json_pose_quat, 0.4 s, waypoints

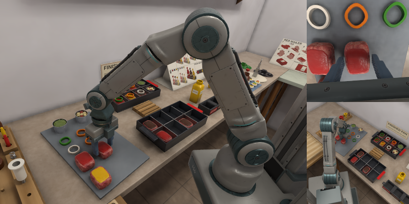R 524 -147 43, 0 0 -100, -71 -70 0, 57. Base. Camera 473 369 578, -19 -83 -53, -98 15 12
{"arm": {"position": [0.524, -0.147, 0.043], "rotation": [0.001, -0.922, 0.387, 0.000], "gripper": 0.057}, "base": [0.000, 0.000, 0.000]}

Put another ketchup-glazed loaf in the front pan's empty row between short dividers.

{"arm": {"position": [0.524, -0.147, 0.041], "rotation": [0.001, -0.922, 0.386, -0.001], "gripper": 0.054}}
